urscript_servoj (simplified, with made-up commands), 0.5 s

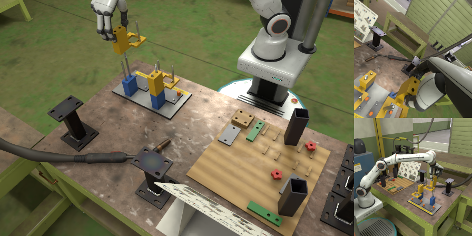R joints 51 35 51 4 86 -81, 590 -479 354, -2 0 -100, 100 2 -2, 54, tips 21 30 176, 34 105 178, 9 105 178, -14 60 79, -31 60 72. Torso joints 341. Base. Camera 1274 324 981, -52 -40 -76, -57 82 -5
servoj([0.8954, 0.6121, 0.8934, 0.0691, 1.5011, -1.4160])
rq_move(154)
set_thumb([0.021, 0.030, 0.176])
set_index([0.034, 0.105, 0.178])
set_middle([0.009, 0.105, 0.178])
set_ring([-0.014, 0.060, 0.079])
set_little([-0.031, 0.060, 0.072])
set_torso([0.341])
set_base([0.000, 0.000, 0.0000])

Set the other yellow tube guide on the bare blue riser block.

servoj([0.8961, 0.6177, 0.9126, 0.0787, 1.4668, -1.4157])
rq_move(182)
set_thumb([0.023, 0.061, 0.168])
set_index([0.032, 0.089, 0.175])
set_middle([0.008, 0.089, 0.173])
set_little([-0.030, 0.059, 0.072])
